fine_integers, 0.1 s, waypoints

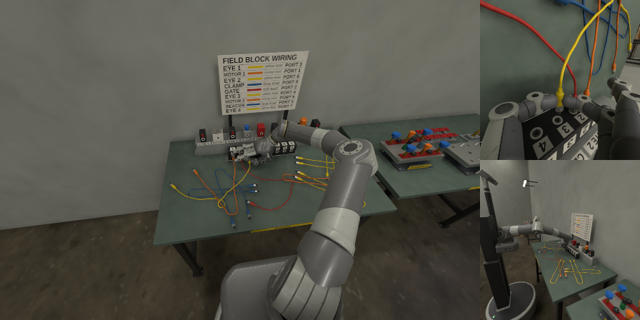R 720 -3 36, 5 61 -79, 0 79 61, 6, tips 0 -16 157, 30 95 176, 0 13 159, -30 95 176. Base. Head -8 47. Camera 19 146 815, 67 -9 -73, -14 -99 0
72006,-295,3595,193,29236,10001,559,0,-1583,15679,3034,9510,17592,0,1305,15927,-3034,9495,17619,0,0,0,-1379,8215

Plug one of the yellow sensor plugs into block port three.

72010,-304,3614,191,29235,9995,0,0,-326,14906,3034,9485,17602,0,-682,14730,-3034,9475,17627,-14,1,2,-1332,8244
